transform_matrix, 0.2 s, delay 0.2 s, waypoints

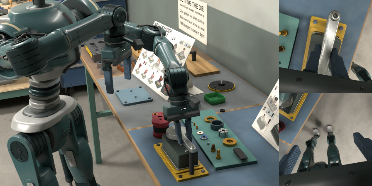R 393 -140 328, 0 0 -100, 0 -100 0, 110. L 568 -46 110, 16 -18 -97, -75 -66 -1, 22. Base. Camera 1011 -1272 832, -40 83 -39, 91 41 -6
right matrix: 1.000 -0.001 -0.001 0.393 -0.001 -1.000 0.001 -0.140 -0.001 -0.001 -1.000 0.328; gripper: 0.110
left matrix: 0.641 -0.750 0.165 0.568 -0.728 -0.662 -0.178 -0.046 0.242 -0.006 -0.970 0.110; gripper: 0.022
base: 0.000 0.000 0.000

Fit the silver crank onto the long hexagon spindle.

right matrix: 1.000 -0.001 -0.001 0.392 -0.001 -1.000 0.001 -0.140 -0.001 -0.001 -1.000 0.328
left matrix: 0.643 -0.749 0.156 0.568 -0.728 -0.662 -0.176 -0.045 0.235 0.000 -0.972 0.110; gripper: 0.036
